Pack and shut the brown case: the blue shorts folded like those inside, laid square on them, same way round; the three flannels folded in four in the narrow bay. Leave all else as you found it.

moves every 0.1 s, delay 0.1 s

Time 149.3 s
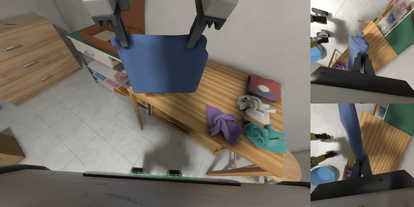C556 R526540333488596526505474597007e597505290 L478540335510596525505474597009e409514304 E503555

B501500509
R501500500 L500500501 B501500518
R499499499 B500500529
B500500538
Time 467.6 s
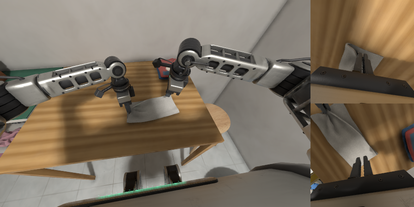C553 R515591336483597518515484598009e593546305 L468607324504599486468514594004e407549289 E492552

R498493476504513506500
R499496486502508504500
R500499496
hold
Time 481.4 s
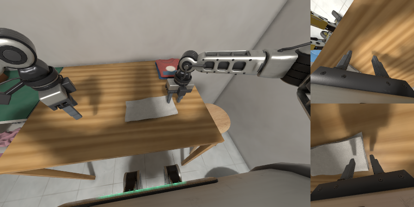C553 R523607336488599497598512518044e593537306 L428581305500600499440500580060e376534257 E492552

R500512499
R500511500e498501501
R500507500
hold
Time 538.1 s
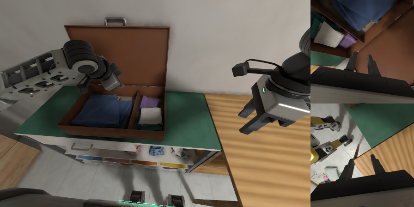C549 R564568291500600499544501590049e625523255 L460574348509579560449452571030e391547288 E505548

L492488512508491494500
L493485513510496500500
L494484514511502507500
L495483514511505509500
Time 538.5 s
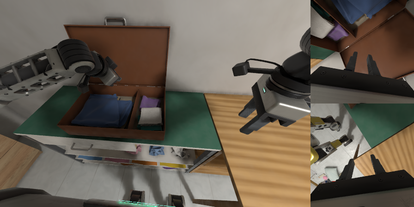C549 R564568291500600499544501590049e625523255 L456567355505569572436447555030e389546287 E505548

L495482514511505509500
L495482514511505510500
L495483515511505510500
L495482515510505509500
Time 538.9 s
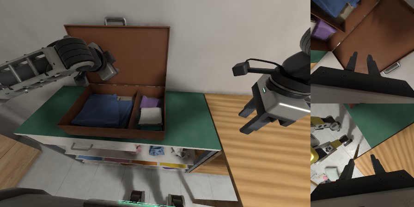C549 R564568292500600499544501590049e625523255 L454559361502556583449429549030e389544287 E505548

L496482514510506509500
L496482513511506510500
L496482514511505510500
L496482514511505509500
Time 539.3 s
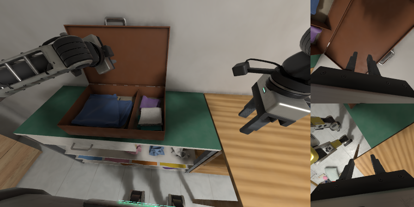C549 R564568291500600499544501590049e625523255 L452551367503542591465416540030e388543286 E505548

L496482513511505509500
L495482513511505509500
L496482514511505509500
L497482513511505509500
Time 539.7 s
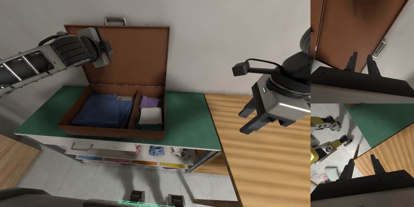C549 R564568291500600499544501590049e625523255 L450543373505527596480406528030e387542285 E505548

L496482513511505509500
L496482513511506509500
L497483514510505509500
L499486520506503505500
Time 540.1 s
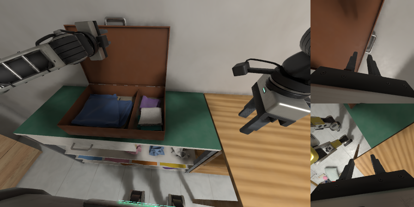C549 R564568291500600499544501590049e625523255 L449535380510512599496401512030e385541284 E505548

L501488527
L501489530e513493517
L501490529
L501490529
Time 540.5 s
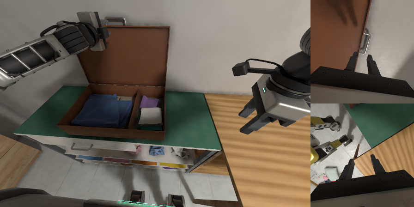C549 R564568291500600499544501590049e625523255 L449530391512507599500400507030e389540289 E505548

L502491527
L501494517
hold
hold
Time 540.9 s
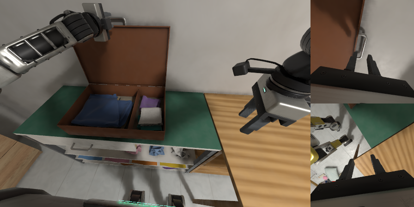C549 R564568291500600499544501590049e625523255 L449526401512507599500400507030e395538295 E505548

hold
hold
hold
L500500501
L501500504
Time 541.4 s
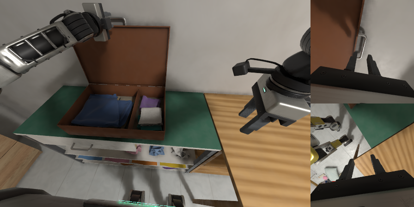C549 R564568291500600499544501590049e625523255 L449526401512507599500400507030e395538295 E505548

L501500506
L501500506
L500500505
L501500505
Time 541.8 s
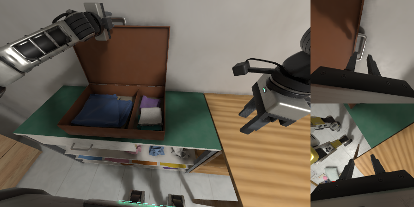C549 R564568291500600499544501590049e625523255 L449526404512507599500400507030e396538296 E505548

L501500505
L501500506
L501500506
L501500505
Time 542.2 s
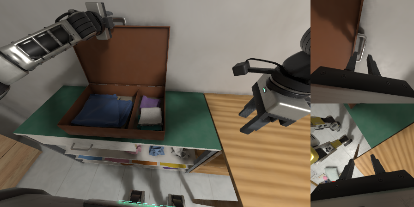C549 R564568291500600499544501590049e625523255 L450526406512507599500400507030e398538297 E505548

L501500505
L501500505
L500500506
L500500506
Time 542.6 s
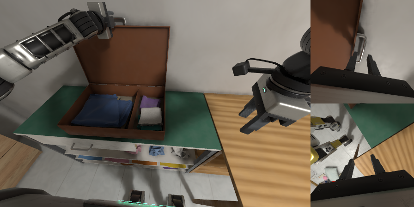C549 R564568291500600499544501590049e625523255 L450526409512507599500400507030e400537299 E505548

L501500505
L501500505
L500500505
L500500506
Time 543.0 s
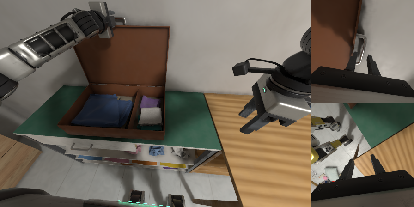C549 R564568291500600499544501590049e625523255 L451526411512507599500400507030e401537300 E505548

L501500506
L501500505
L501500505
L500500505
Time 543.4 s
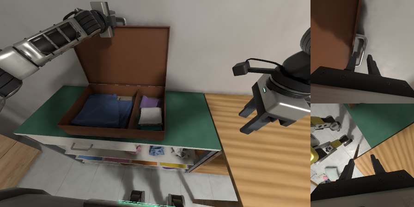C549 R564568291500600499544501590049e625523255 L451526414512507599500400507030e403537301 E505548

L501500505
L501500506
L501501506
L500501505
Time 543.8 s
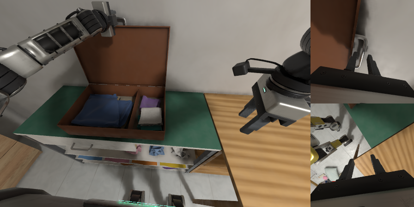C549 R564568291500600499544501590049e625523255 L451526416512507599500400507030e405537303 E505548

L500500505
L501500504
hold
hold
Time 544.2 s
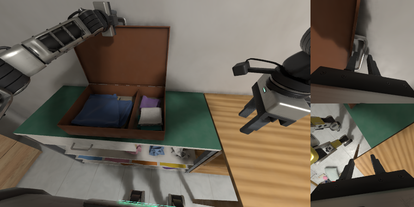C549 R564568291500600499544501590049e625523255 L452526418512507599500400507030e407536304 E505548

L499500500
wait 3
L500501502
hold
hold
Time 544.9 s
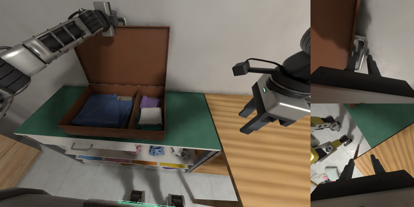C549 R564568291500600499544501590049e625523255 L451526419512507599500400507030e407536304 E505548

L500500501
hold
hold
L501500499500500500496
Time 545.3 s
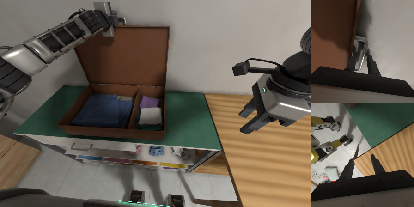C549 R564568291500600499544501590049e625523255 L451526419512507599500400507030e408536304 E505548

hold
L500500500500500500496
hold
L500500500500500500496
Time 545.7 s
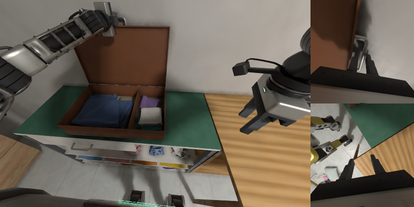C549 R564568291500600499544501590049e625523255 L451526419512507599500400507021e408537304 E505548

L500500500
L500500500500500500496
hold
L500500500500500500497
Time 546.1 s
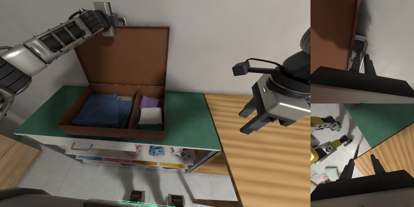C549 R564568291500600499544501590049e625523255 L452526419512507599500400507013e408537304 E505548

hold
L500500500500500500497
hold
hold
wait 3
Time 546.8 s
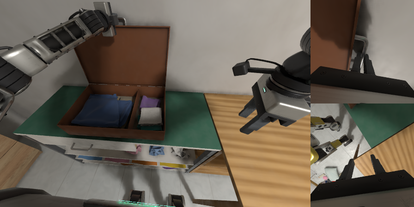C549 R564568291500600499544501590049e625523255 L451526419512507599500400507010e408537304 E505548

L499499495
L499497490501500501500
L499497486
L498496483501500501500
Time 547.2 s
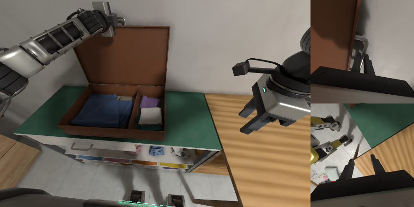C549 R564568291500600499544501590049e625523255 L451526417513506599500400506010e406537303 E505548

L498497477
L498497472502499501500
L497498468e480500484
L497499469502500501500
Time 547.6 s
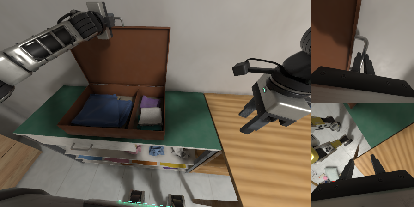C549 R564568291500600499544501590049e625523255 L451525405512504599500400504010e399539298 E505548

L498500480
hold
hold
hold
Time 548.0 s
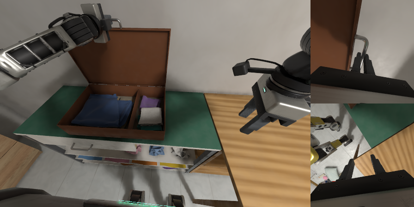C549 R564568291500600499544501590049e625523255 L450525398513503599500400503010e393539293 E505548

L498501484
L497502469501500501500
L497504463502500501500
L497506465502501501500
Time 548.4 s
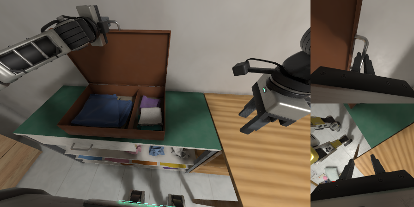C549 R564568291500600499544501590049e625523255 L449525389513502599500400502010e390540290 E505548

L497507465504502500500
L497509465506503500500
L497510466507503501500
L497512467507502501500
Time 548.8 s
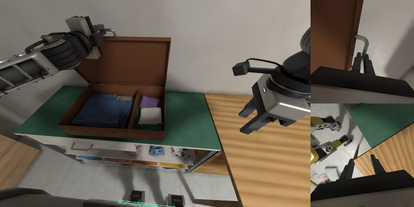C549 R564568291500600499544501590049e625523255 L448529373517494598499400494010e382542279 E505548

L497513467507502500500
L497515468507503500500
L497516469507503501500
L497518469507503501500
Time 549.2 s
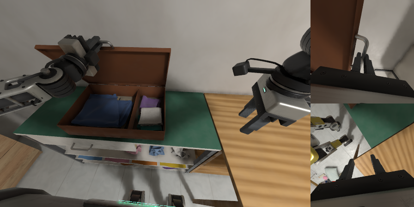C549 R564568291500600499544501590049e625523255 L448534360520484597498401484010e376543267 E505548

L497519470507502501500
L497520471507502501500
L497522472507503501500
L497523472507503501500
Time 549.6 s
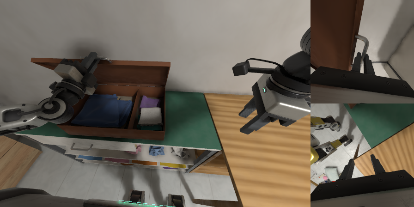C549 R564568291500600499544501590049e625523255 L447543345524472593497404472010e373542259 E505548

L498524474505502501500
L498525475502502501500
L498527476
L497528477
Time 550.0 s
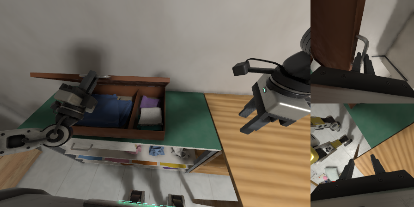C549 R564568291500600499544501590049e625523255 L446554333528466590497406466010e372542254 E505548

L498530478500500501500
L498530480499500501500
L498532481495500501500
L498533483491500501500
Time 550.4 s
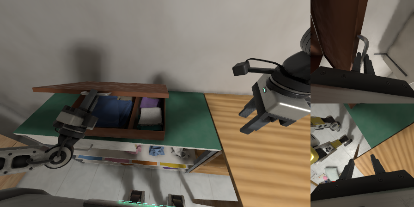C549 R564568291500600499544501590049e625523255 L446567324529467590497406467010e373545253 E505548

L498535484488499501500e501502501
L498536485487499501500e501503500
L498535487487500502500
L498534488488500502500
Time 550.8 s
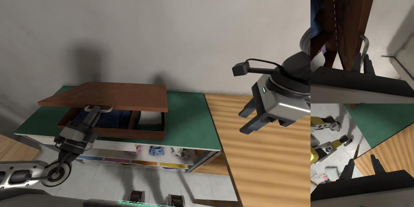C549 R564568292500600499544501590049e625523255 L445580318529481594498402480010e373547253 E505548

L499522493492500501500
hold
hold
L499500500
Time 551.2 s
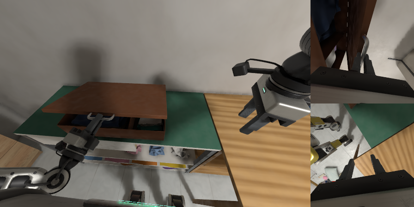C549 R564568291500600499544501590049e625523255 L445590314530492595499400492010e373549252 E505548

L499502499
L499513497496499500500
L499524494492499501500
L499529494491500501500
L499529494492500501500
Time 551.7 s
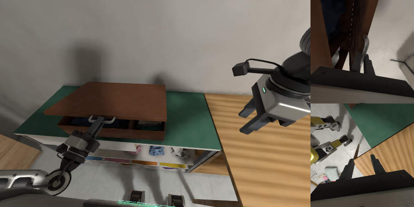C549 R564568291500600499544501590049e625523255 L445595313529498596500400498010e374550252 E505548

L499526495493500501500
L499522496494500500500
L499513498496500500500
hold
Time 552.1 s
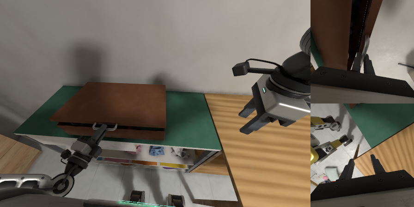C549 R564568291500600499544501590049e625523255 L444607311530508595500400508010e375554252 E505548

hold
hold
L499501500
L499503499499499500500
L499505499498499500500
